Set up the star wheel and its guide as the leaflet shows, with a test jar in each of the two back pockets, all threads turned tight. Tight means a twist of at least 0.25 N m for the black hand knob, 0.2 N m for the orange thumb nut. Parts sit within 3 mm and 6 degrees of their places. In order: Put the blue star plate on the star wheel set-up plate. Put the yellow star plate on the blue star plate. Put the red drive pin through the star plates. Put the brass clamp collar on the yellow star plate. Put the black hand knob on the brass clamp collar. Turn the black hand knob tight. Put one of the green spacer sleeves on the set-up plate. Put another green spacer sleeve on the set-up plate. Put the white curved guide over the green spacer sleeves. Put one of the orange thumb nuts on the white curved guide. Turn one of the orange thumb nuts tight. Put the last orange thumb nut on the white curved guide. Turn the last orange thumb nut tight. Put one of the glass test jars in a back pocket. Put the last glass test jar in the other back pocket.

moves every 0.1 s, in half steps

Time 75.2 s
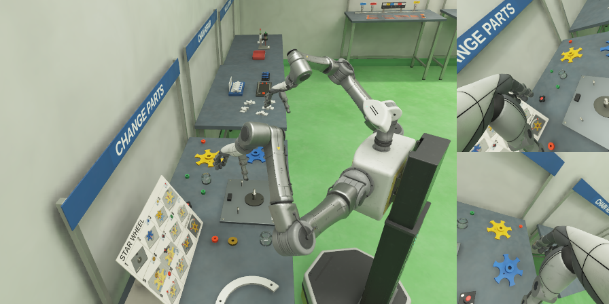C534 R550680605500600500424500565104t509490633i525612635m507613635r489613631e634651643 L496685490500600500576500435104t509510633i525388635m506387635r489387631e540695416

R504498501 L504498501
R504494501 L504494501
R504484499e496488499 L504484499e500484500
R504470499e496472499 L504468499e500470500
R504458499e498460499 L504456499e500458500
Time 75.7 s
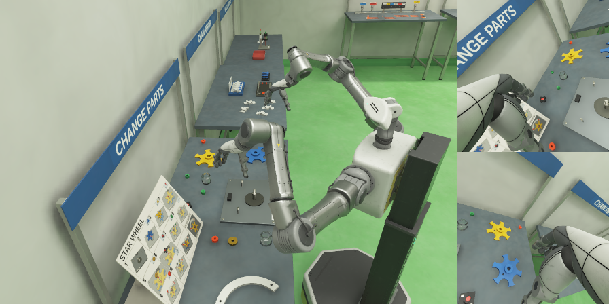C534 R550676605500600500424500565104t509490633i525612635m507613635r489613631e634649643 L496680490500600500576500435104t509510633i525388635m506387635r489387631e540692416

R504448501e497456497 L504448501e501450502
R504444501e497454497 L502444501e501446502
R504446501e497454497 L502446501e501448502
R502456501e498458499 L504454501e500456500
R502460499e496460499 L504458501e500458500
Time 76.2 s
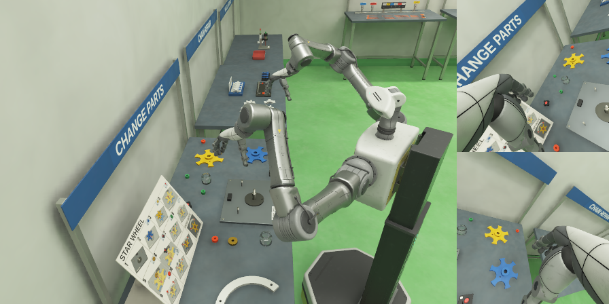C534 R550663605500600500424500565104t509490633i525612635m507613635r489613631e634636642 L496668490500600500576500435104t509510633i525388635m506387635r489387631e540679416

R504456499e496460499 L504454499e500456500
R504454501e498458499 L504454499e500454500
R504456501e498460499 L504456501e500458500
R504460501e496462499 L504460501e500460500
R504460501e496462499 L504458501e500458500
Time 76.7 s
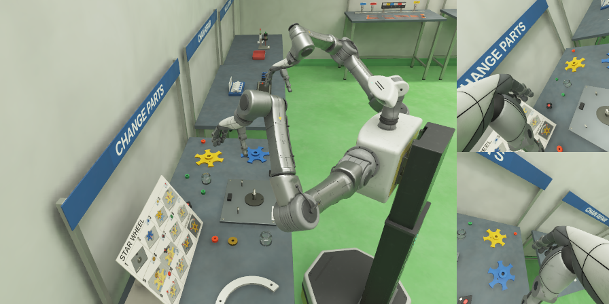C534 R550652605500600500424500565104t509490633i525612635m507613635r489613631e634626642 L496657490500600500576500435104t509510633i525388635m506387635r489387631e541668416

R502458499e496460499 L504458501e500458500
R504460499e496460501 L504460501e500460500
R504470501e497464503 L504468499e499468498
R504484501e497480503 L502482499
hold
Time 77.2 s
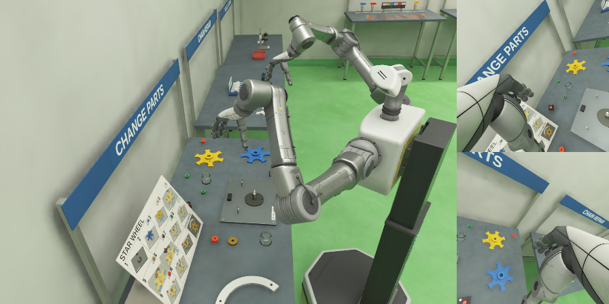C534 R550645605500600500424500565104t509490633i525612635m507613635r489613631e634616643 L496650490500600500576500435104t509510633i525388635m506387635r489387631e540660416

hold
hold
hold
L506496500
B502499506
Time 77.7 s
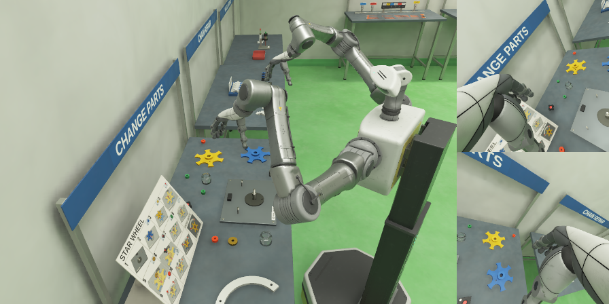C534 R550645605500600500424500565104t509490633i525612635m507613635r489613631e634616643 L496650490500600500576500435104t509510633i525388635m506387635r489387631e540660416

B506497519
B511493536
B515491552
B519489563
B521489568
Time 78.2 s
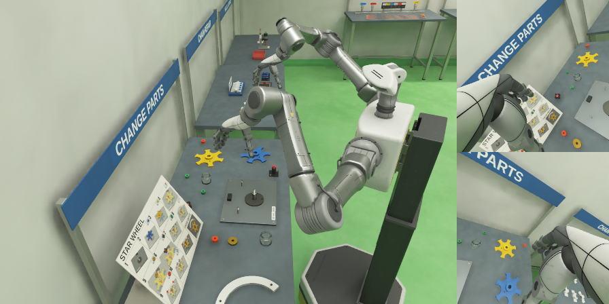C534 R534645594500600500415500552104t509490633i525612635m507613635r489613631e615617645 L499650472500600500585500448104t509510633i525388635m506387635r489387631e554660407

B521488569
B519489565
B516491556
B512493541
B507496524
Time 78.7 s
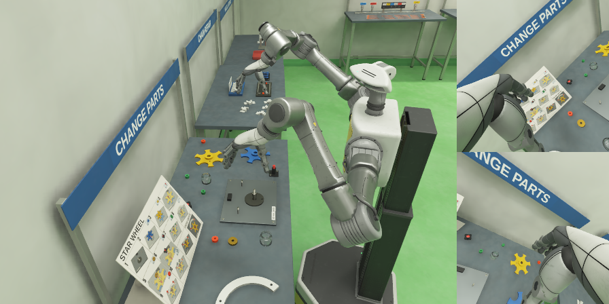C534 R518645577500600500406500534104t509490633i525612635m507613635r489613631e585616642 L508650451500600500594500466104t509510633i525388635m506387635r489387631e575660397

hold
hold
hold
hold
hold
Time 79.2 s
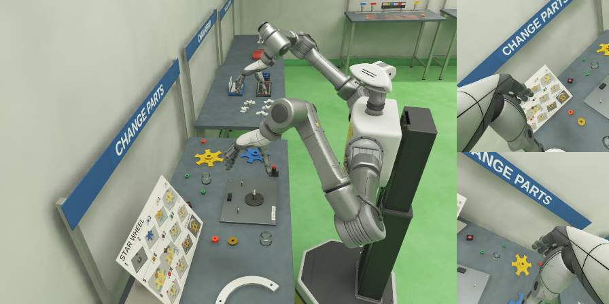C534 R518645576500600500406500534104t509490633i525612635m507613635r489613631e583616642 L509650450500600500594500466104t509510633i525388635m506387635r489387631e577660396

hold
R504500499498500501500
R505506490491500499500
R506514479480500498500e494514508
R507522467468500497500e494520514
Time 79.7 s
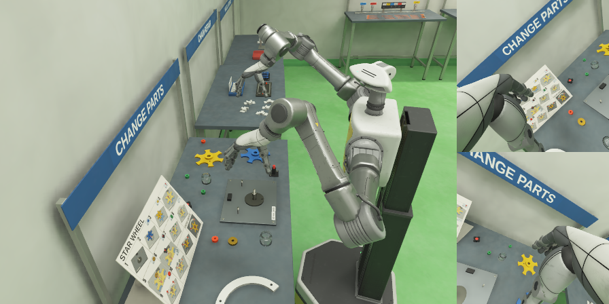C534 R518647573501600491406504534104t509490633i525612635m507613635r489613631e582618643 L508650450500600500594500466104t509510633i525388635m506387635r489387631e577660397

R511526455456502494500e494530521
R516526443445506490500e491538526
R524522434432510483500e490546530
R530512426420514476500e492554536
R534498425408520467500e494564542
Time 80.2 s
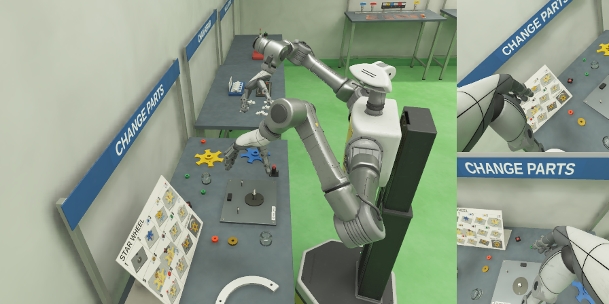C534 R523652554511578438412536530104t509490633i525612635m507613635r489613631e581627650 L508650450500600500594500466104t509510633i525388635m506387635r489387631e577660397

R535478429399526456500e497570545
R532458442393532443500e499576546
R522440462386538428500e504582549
R503424491382544415500e509588550
R482422522380546401500e515590550
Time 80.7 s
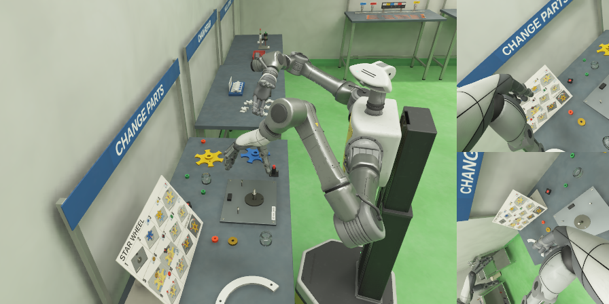C534 R526634541499486401458590488104t509490633i525612635m507613635r489613631e582645662 L508650450500600500594500466104t509510633i525388635m506387635r489387631e577660397

R457430557378546389500e521594550
R433450589377548379500
R413484621377546372500
R405528642378546368500
R404576657378546368500
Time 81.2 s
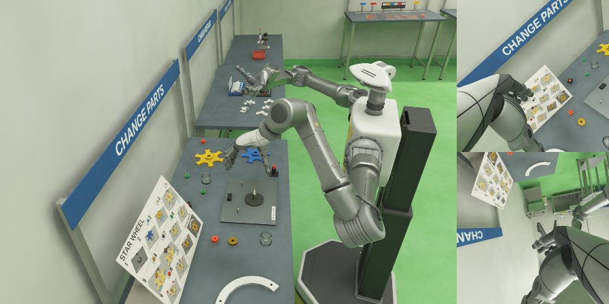C534 R502629571418454465519536409104t509490633i525612635m506613635r489613631e590667673 L508650450500600500594500466104t509510633i525388635m506387635r489387631e577660396

R417622659381548369500
R438662655384552372500
R466690642390554379500
R495706627399558387500
R523704608412562397500
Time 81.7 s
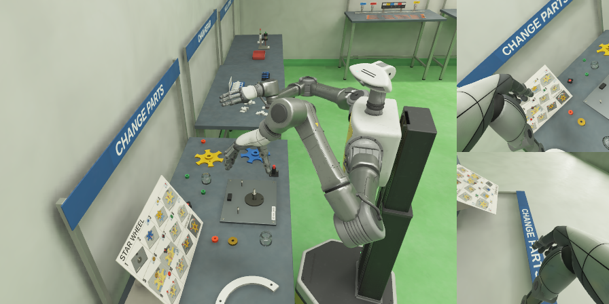C534 R491678609414551511459447425104t509490633i525612635m506613635r489613631e604686682 L508650450500600500594500466104t509510633i525388635m506387635r489387631e577660396

R544688595428564407500
R559670582443562417500
R569652569455560428500
R576634558464556436500
R579614547472550444500
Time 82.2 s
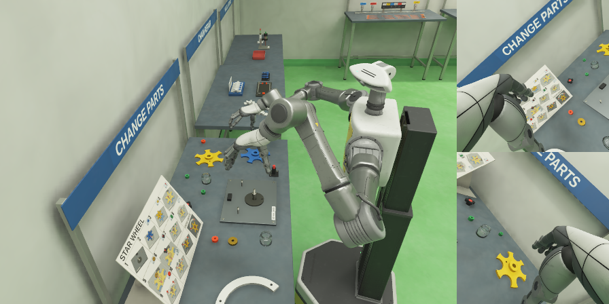C534 R509720628471595506405472484104t509490633i525612635m506613635r489613631e615694685 L508650450500600500594500466104t509510633i525388635m506387635r489387631e577660396

R576592537479544452500
R568570530486536460500
R555552523491528469500
R540534515495520478500
R523518508498510488500e499512496
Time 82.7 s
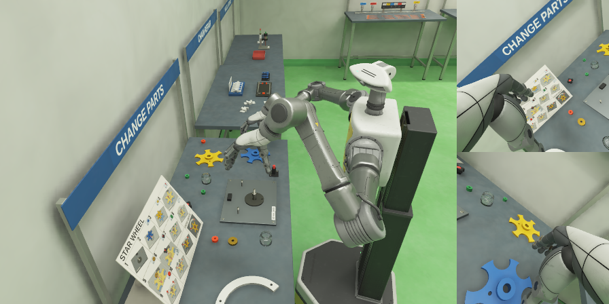C534 R524735633499600500401499512104t509490633i525612635m506613635r489613631e620696686 L508650450500600500594500466104t509510633i525388635m506387635r489387631e577660396

R509506503e497508497
hold
R502498501
hold
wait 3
R504496501
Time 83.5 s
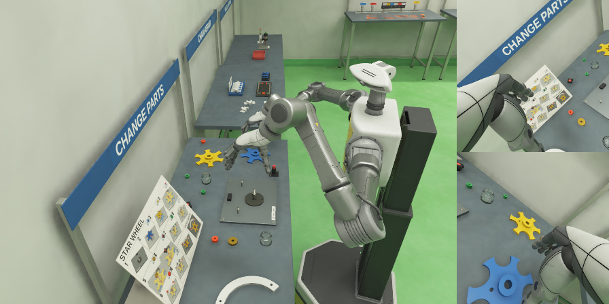C534 R525736633500600500401500512104t509490633i525612635m506613635r489613631e620697686 L508650450500600500594500466104t509510633i525388635m506387635r489387631e577660396

hold
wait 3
Rr500497500
Rr499473500
Ri501500500r499442481
Rr500437454
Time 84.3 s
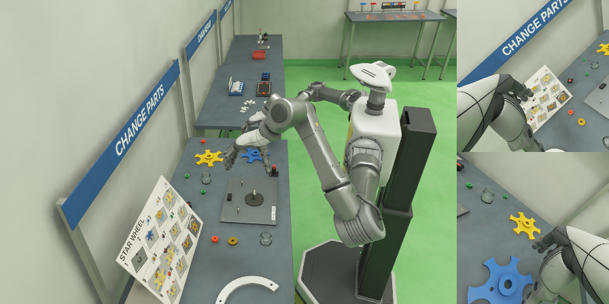C534 R525736633500600500401500512104t509490633i525612635m506613635r488583630e620697686 L508650450500600500594500466104t509510633i525388635m506387635r489387631e577660396

Rr501461446
Rr502486463
hold
Rr501499493
R502504501t501504501i500497501m500498500r500501495
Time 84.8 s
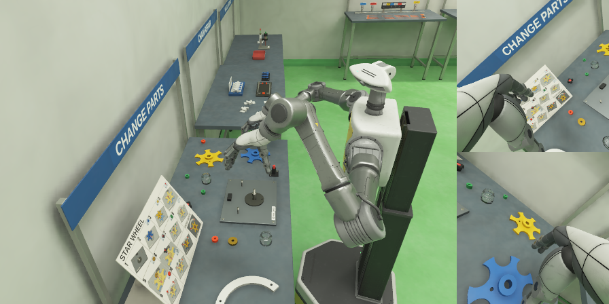C534 R525736633500600500401500512104t509490633i526612635m506613635r490542575e620697686 L508650450500600500594500466104t509510633i525388635m506387635r489387631e577660396

R502526501t501507501i500494501m500494500
R502548499t502510500i500491500m500491500
R502560499t502510500i500490500m500490500
R502554501t502510500i500491499m500489500
R502532501t502510500i500491500m500489500
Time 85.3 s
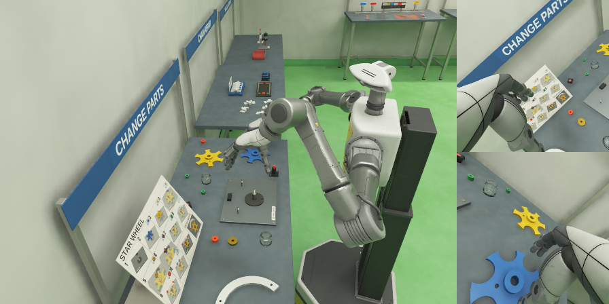C534 R525745633500600500401500512084t511502634i526601636m506602635r489544571e621704685 L508650450500600500594500466104t509510633i525388635m506387635r489387631e577660396

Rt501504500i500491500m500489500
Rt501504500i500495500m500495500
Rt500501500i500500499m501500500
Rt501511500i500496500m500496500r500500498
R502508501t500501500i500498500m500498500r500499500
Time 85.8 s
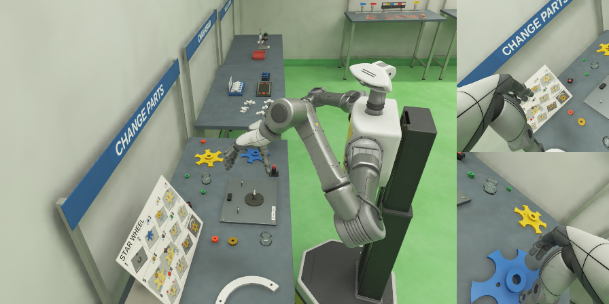C534 R525748633500600500401500512065t512511634i526592635m507592635r489544571e621705684 L508650450500600500594500466104t509510633i525388635m506387635r489387631e577660396

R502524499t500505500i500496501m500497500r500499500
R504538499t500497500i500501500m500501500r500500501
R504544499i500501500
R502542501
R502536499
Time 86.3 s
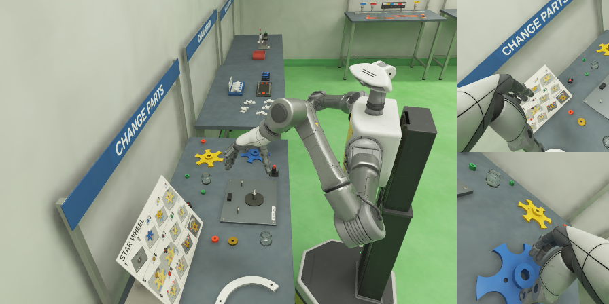C534 R525757633500600500401500512062t512512634i526590635m507590635r489543571e623710683 L508650450500600500594500466104t509510633i525388635m506387635r489387631e577660396

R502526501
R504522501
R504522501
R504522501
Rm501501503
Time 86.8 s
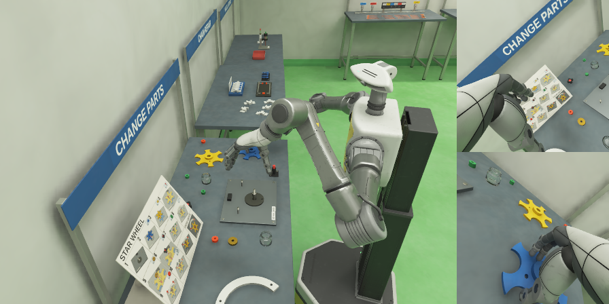C534 R525760633497600501401497512061t512512634i526590635m506589633r489543571e623713682 L509650450500600500594500466104t509510633i525388635m506387635r489387631e577660397

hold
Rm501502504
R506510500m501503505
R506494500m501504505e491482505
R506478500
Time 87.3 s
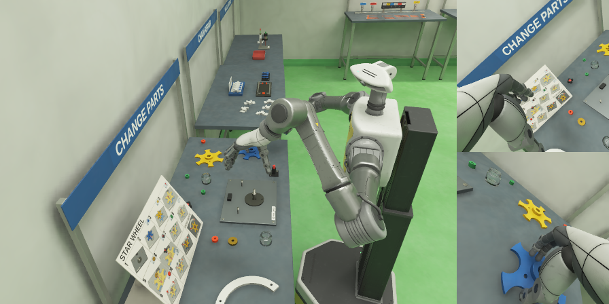C534 R525759633498600501401498512062t512512634i526590635m507590637r489543571e623712682 L508650450500600500594500466104t509510633i525388635m506387635r489387631e577660397

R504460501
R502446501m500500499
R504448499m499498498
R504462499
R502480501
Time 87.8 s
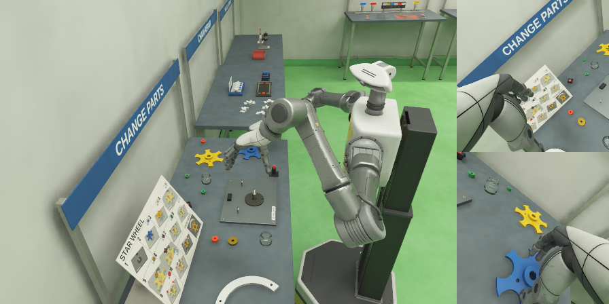C534 R525748633500600500401500512062t512512634i526590635m507590636r489543571e621705684 L509650450500600500594500466104t509510633i525388635m506387635r489387631e577660396

Rm500500499
hold
R502498501
R497498509
R487498525
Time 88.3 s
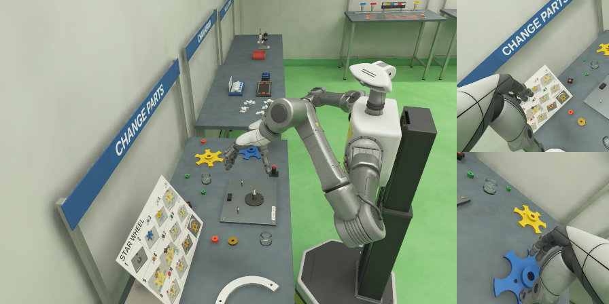C534 R524748634500600500401500512062t512512634i526590635m507590635r489543571e621705685 L508650450500600500594500466104t509510633i525388635m506387635r489387631e577660396

R478498538500498500500
R475498543500496500500
R481498535
R491498519
hold
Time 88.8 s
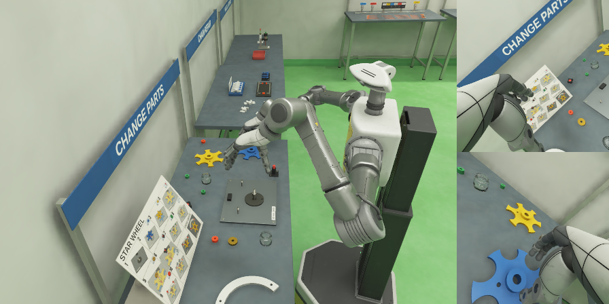C534 R519748642500600500400500510062t512512634i526590635m507590635r489543571e621702685 L508650450500600500594500466104t509510633i525388635m506387635r489387631e577660396

hold
hold
R502518499
R502536499
R502546499
R504544499
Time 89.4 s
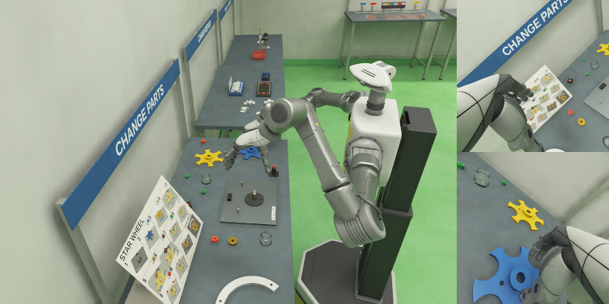C534 R519754642500600500401500510062t512512634i526590635m507590635r489543571e622706684 L508650450500600500594500466104t509510633i525388635m506387635r489387631e577660396

R504540499
R502530499
R502522501e499508496
R502516501
R502508501
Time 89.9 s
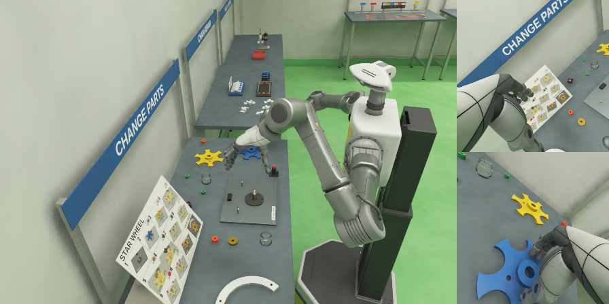C534 R519762641500600500401500510062t512512634i526590635m507590635r489543571e623710683 L508650450500600500594500466104t509510633i525388635m506387635r489387631e577660396

hold
R502502501
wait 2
R502500501m500500501
R502498501t500502500i500498500m500499501
Rt501505500i500495500m500495500
Rm500495500
Rt501504500i500495500m500495500
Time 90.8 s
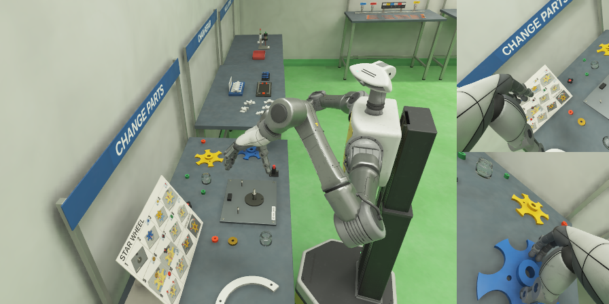C534 R519762641500600500401500510055t513515634i526586635m507587635r489543571e623710683 L508650450500600500594500466104t509510633i525388635m506387635r489387631e577660396

Rt501504500i500495500m500495500
Ri500495500m500495500
Rt501504500i500495500m500495500
Rt500499500i500495500m500495500
Ri500495500m500495500
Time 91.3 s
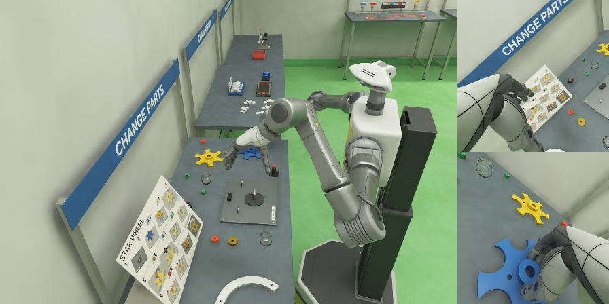C534 R520762641500600500401500510045t513519634i526580635m507580635r489543571e623710683 L508650450500600500594500466104t509510633i525388635m506387635r489387631e577660396

Ri500495500m500495500
Ri500501500m500495500
Rm500495500
Rt500506499i500497499m500498499
Rt501514498i499492499m500496498r500500498
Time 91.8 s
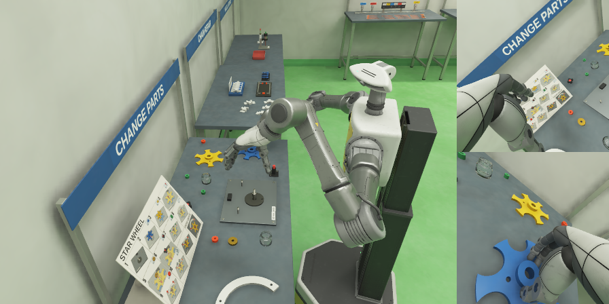C534 R519762641500600500401500510044t513516634i526578635m507575636r489543571e623710683 L508650450500600500594500466104t509510633i525388635m506387635r489387631e577660396

Rt502522497i499489498m500493497r500500497
Rt502522496i499490498m500491497r500500497
Rt501522496i499489498m500490497r500500497
Rt501521496r500500497
Rt501521496r500500497
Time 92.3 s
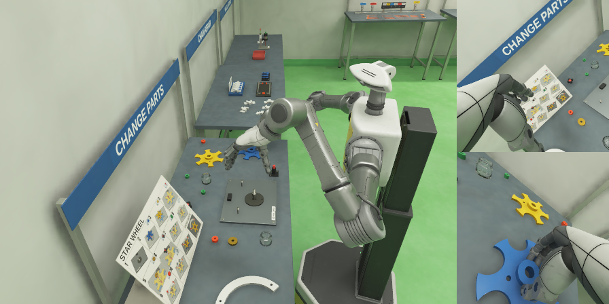C534 R519762641500600500401500510040t513519634i526575635m507575635r489543567e623710683 L508650450500600500594500466104t509510633i525388635m506387635r489387631e577660396

Rt501521496r500500497
Rt501521496r500501497
Rt501521496r500501497
Rt501521496r500501497 Li499500500m500507500r500502500
Rt501521496r500501498 Li496500500m499528494r499521500
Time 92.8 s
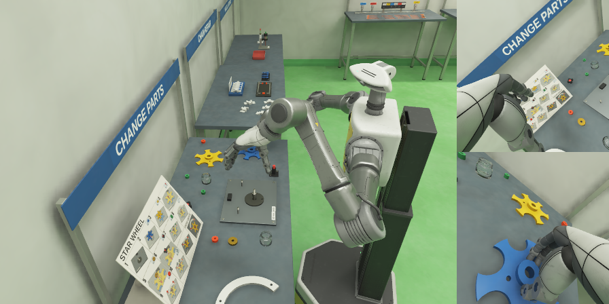C534 R519762641500600500401500510040t513519634i526575636m507575635r489545562e623710683 L508650450500600500594500466104t509510633i525388635m506389635r489387631e577660396

Rt501521496 Li493500500m499554474r499555485
Rt501521496r500502499 Li493500500m500556451r500563458
Rt501521496 Lm501534457r501545444
Rt501521496 Lm501512476r502517456
Rt501521496 Lm501503492
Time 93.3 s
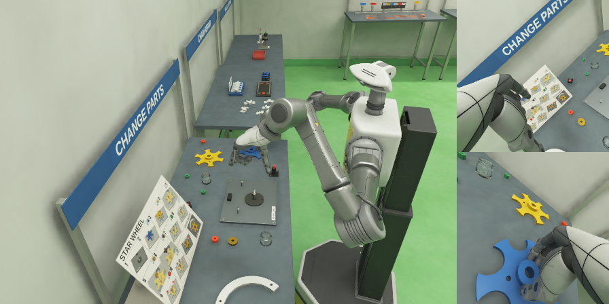C534 R519762641500600500401500510040t513519634i526575636m507575635r489547560e623710683 L508650450500600500594500466074t509510633i517388634m506452586r489457578e577660396

Rt501521496 Lm500501494
Rt501521496 Lr500500498
R503486497500498500500t501521496 Lt501495501i500508502
R501462491500496500500t501521496 Lt501491501i499512502
R501442468500492500500t501521496 Lt502489501i500514501
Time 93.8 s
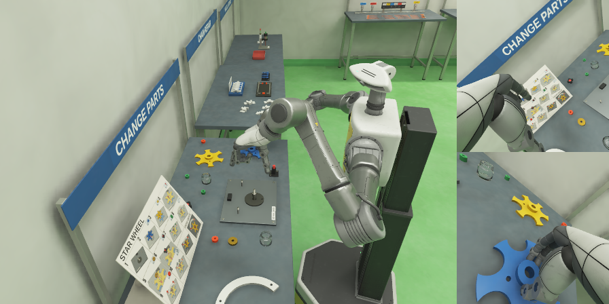C534 R519759641500600500400500509040t513519634i526575636m507575635r489547560e622708683 L508650450500600500594500466065t509505634i517395636m506453581r489457571e577660396

R501434435500488500500t501521496 Lt502490500i500511500
R500442404500482500500t501521496 Lt502491499i500509496
R497454388500476500500t501521496 Lt502491496i500509493
R497466382500474500500t501521496e432498470 Lt502490493i499505495
R499472381500472500500t501521496i498489497e429498465 Lt502495495i500504495
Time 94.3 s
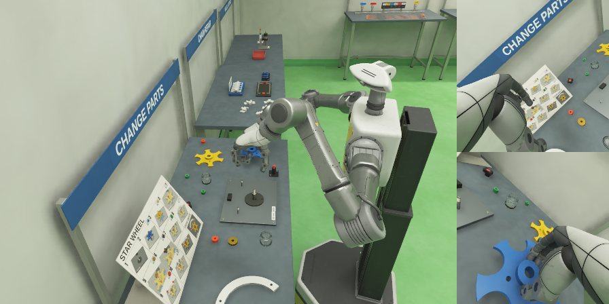C534 R519746617500600501400500492040t513519634i526575636m507575635r489547560e609706679 L508650450500600500594500466040t512489631i516412630m506453581r489457571e577660396

R501476380498470501500t501521496e430500461 Lt501496495i500504495
R501478379498468499500t501521496 Lt500497498i500501500
R501478379498468499500t501521496 Lt501492499i501507500m500500498r500499499
R499478379500468500500t501521496 Lt500500499i500501499m500500499r500499500
R499478379498468501500t501521496 Lt500499499i500500499
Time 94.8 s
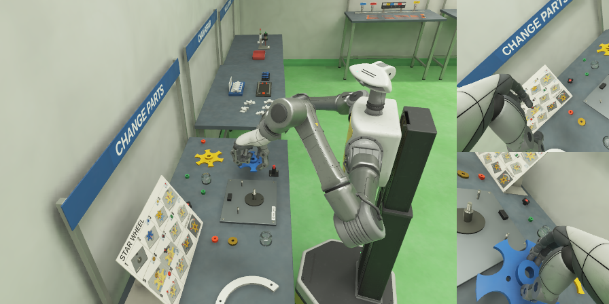C534 R518741585500600501406501465040t513518634i526575635m507575635r489547560e590706667 L508650450500600500594500466029t514481626i517418627m506453579r489456571e577660397

R499476379498468501500t501521496 Lt500494499i501506498m500500499r500500499
R501476380498470501500t501521496 Lt500501499i500499499m500500501r500501500
R501478380498472501500t501521496 Lt500498500i500502499
R501482380498474501500t501521496e436486421 Lt500504499i499495500r500500501
R499488381498476501500t501521496
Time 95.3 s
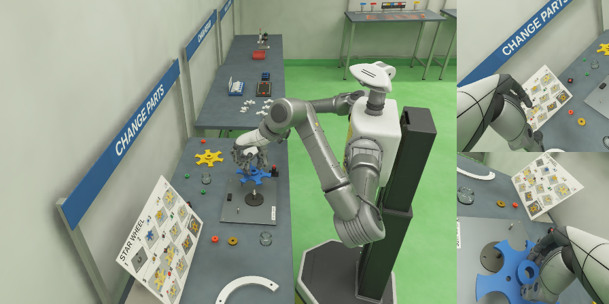C534 R517736553501600500419501441040t513518634i526575635m507575635r489547560e572703648 L508650450500600500594500466030t514481625i517418626m506453580r489457571e577660397

R500500398498482501500t501521496
R502516424500488500500t501521496
R501520456499492502500t501521496
Rt501521496
R504502499t501521496
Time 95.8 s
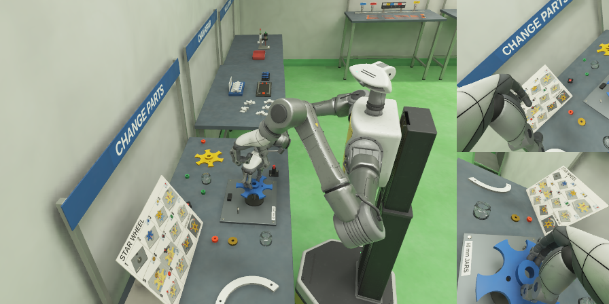C534 R516739535500600500426500433040t513518634i526575635m507575635r489547560e565705635 L508650450500600500594500466033t514483624i516416626m506453580r489456571e577660397

Rt501521496
Rt501521496
Rt501521496
Rt501521496i499489497 L504498501
Rt501521496 L507496502
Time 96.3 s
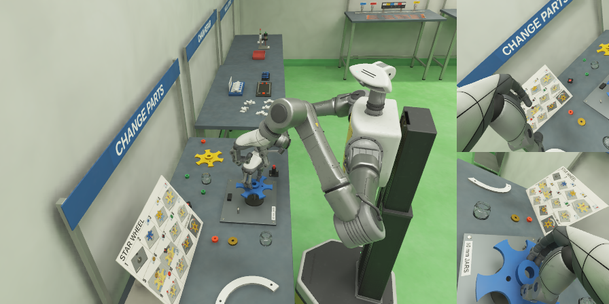C534 R517739535500600500426500433040t513518634i526575635m507575635r489547560e566705635 L508650450500600500594500466033t514483624i516416626m506453580r489456571e577660397

Rt501521496
Rt501521496
Rt501521496
Rt501521496
R502500501t501521496
R502510501499500498500t501521496
R502522501t501521496
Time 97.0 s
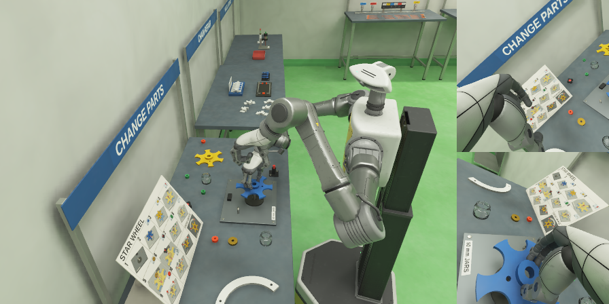C534 R517740536500600500426500433040t513518634i526575635m507575635r489547560e566705635 L509649450500600500594500466033t514483624i516416626m506453580r489456571e577660397

R502528501t501521496
R502528501499500498500t501521496
R502524501t501521496
R502518501t501521496
R502514501t501521496
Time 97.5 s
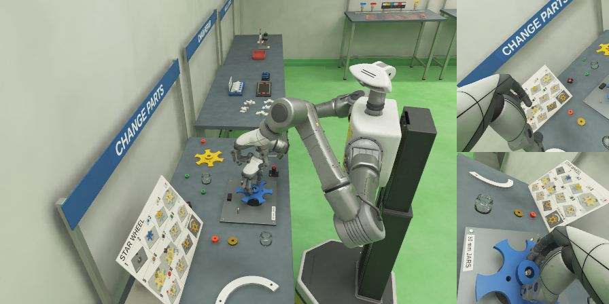C534 R516747536502600500426501433040t513518634i526575635m507575635r489547560e567710635 L509649450500600500594500466033t514483624i516416626m506453580r489456571e577660397

R502512499t501521496
R502506499t501521496
R502502501t501521496
Rt501521496
Rt501521496
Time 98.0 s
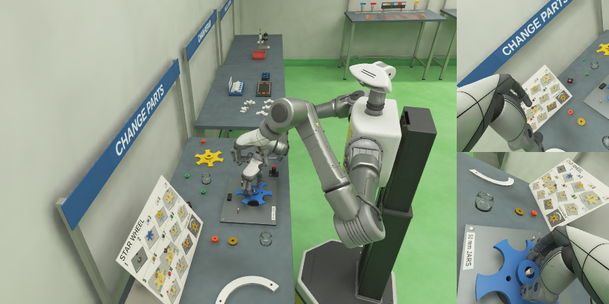C534 R516749536502600499426501433040t513518634i526575635m507575635r489547560e568711635 L509649450500600500594500466033t514483624i516416626m506453580r489456571e577660397

R504498501t501521496
R502508501t501521496
R502520501t501521496
R502528501t501521496
R502530501t501521496
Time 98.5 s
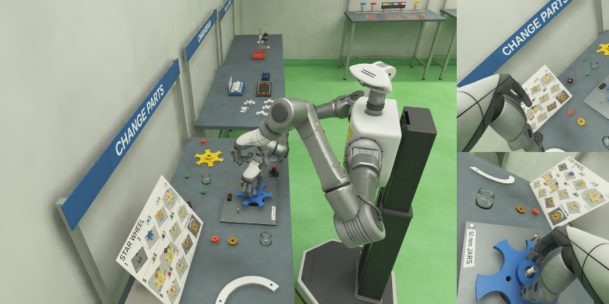C534 R516752536502600499426501433040t513518634i526575635m507575635r489547560e569713634 L509649450500600500594500466033t514483624i516416626m506453580r489456571e577660397

R502522501t501521496
R502514501t501516497i499492498m499493498
R502506501t500505499i500497499m500498499
Rt500499500i500501500m500501500
hold
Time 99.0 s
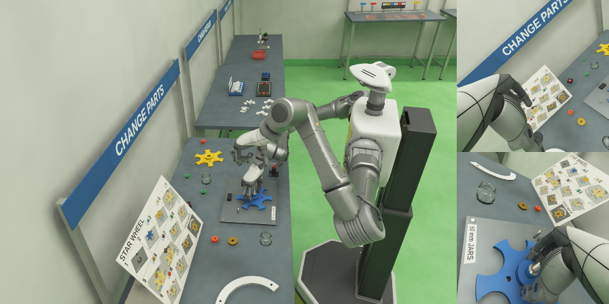C534 R516757536502600499426501433042t513517634i526576635m507575635r489547560e570716634 L509649450500600500594500466033t514483624i516416626m506453580r489456571e577660397

Ri500501500m500501500
Rt500499500i500501500m500501500
Rt500498500i500503500m500503500
Rt499494500i500508500m500508500r500499503
Rt499493500i499512500m500512500r500499506
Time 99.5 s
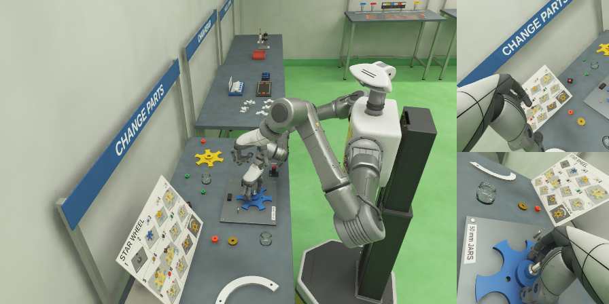C534 R516757536502600499426501433053t512513634i526582635m507582635r489546562e570716634 L509649450500600500594500466033t514483624i516416626m506453580r489456571e577660397

Rt499495500m500510500r500499506
Rt500499500r500499506
Rt500502500r500498505
Rr500498504
hold
Rt500501500
